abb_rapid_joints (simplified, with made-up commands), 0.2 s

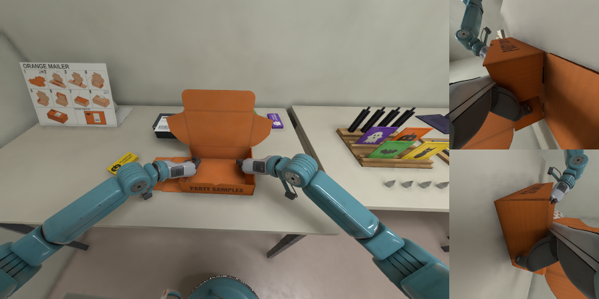R joints 40 29 -45 110 38 -52 -55, 548 -63 30, 71 1 -71, -2 100 -1, 16, tips 16 38 124, 21 69 124, 4 68 124. L joints 23 45 -32 118 43 -34 -67, 535 167 37, 84 1 -54, -1 100 -1, 0, tips 15 -39 124, 20 -52 125, 2 -50 124. Torso joints 229. Base. Head 5 47. Camera 179 7 502, 68 6 -73, 9 -100 0
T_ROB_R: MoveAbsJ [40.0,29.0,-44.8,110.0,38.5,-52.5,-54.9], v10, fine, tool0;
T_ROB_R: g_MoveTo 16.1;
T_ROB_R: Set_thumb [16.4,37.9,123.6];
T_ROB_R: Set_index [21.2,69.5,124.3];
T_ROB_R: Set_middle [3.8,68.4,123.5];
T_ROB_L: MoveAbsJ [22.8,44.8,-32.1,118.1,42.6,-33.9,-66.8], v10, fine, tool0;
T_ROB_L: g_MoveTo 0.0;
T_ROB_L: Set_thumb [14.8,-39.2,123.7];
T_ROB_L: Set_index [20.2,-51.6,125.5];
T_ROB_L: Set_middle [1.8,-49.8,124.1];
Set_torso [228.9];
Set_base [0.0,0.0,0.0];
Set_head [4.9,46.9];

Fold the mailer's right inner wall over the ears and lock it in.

T_ROB_R: MoveAbsJ [38.3,29.5,-45.4,109.4,38.1,-48.4,-57.3], v50, fine, tool0;
T_ROB_R: g_MoveTo 1.5;
T_ROB_R: Set_thumb [18.8,64.3,111.1];
T_ROB_R: Set_index [20.4,59.5,121.9];
T_ROB_R: Set_middle [3.8,68.0,123.4];
T_ROB_L: MoveAbsJ [23.3,44.7,-32.5,117.2,43.0,-33.7,-67.3], v20, fine, tool0;
T_ROB_L: Set_thumb [19.3,-67.1,110.7];
T_ROB_L: Set_index [19.3,-31.4,115.4];
T_ROB_L: Set_middle [4.7,-39.9,118.2];
Set_torso [228.0];
Set_base [-0.1,-0.1,0.0];
